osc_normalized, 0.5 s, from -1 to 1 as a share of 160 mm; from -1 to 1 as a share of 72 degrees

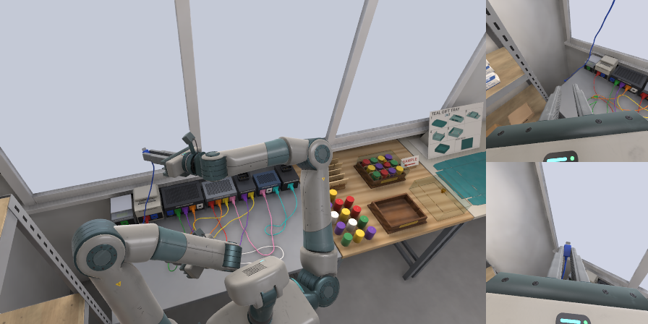R 586 114 646, 80 52 -30, 46 -85 -24, 17. L 366 155 403, 64 50 -57, 62 -79 0, 30. Base. Camera -183 212 1348, 61 -35 -71, -47 -88 3

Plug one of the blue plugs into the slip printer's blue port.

[-0.065, -0.204, -0.040, 0.000, 0.000, 0.000, 1.00, 0.000, -0.002, 0.000, 0.000, 0.000, 0.000, 0.53, 0.000, 0.000, 0.000]
